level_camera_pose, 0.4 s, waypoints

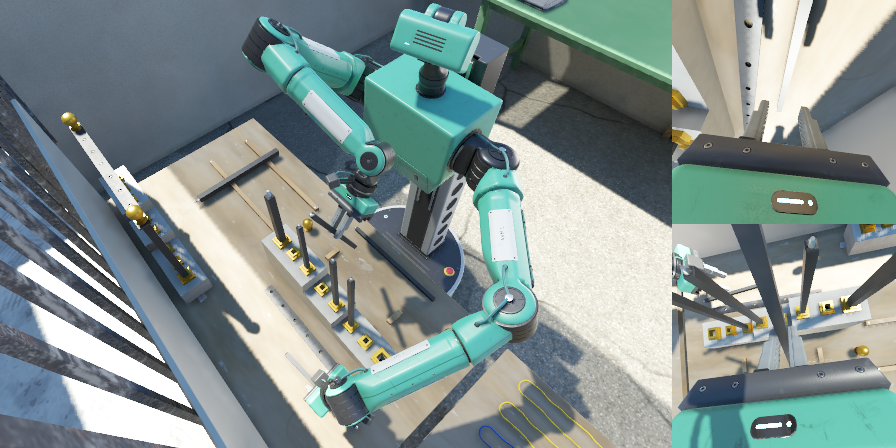R -27 810 509, -45 81 -38, -65 0 76, 12. L -81 1033 206, -36 86 35, -70 0 -72, 40. Base. Camera 1121, -3 84 55, 100 3 0
R493702377455581462435500576012 L480758302464586535430500428040 B500500500

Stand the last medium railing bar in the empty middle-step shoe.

R484708363456581462435500576000 L480758301
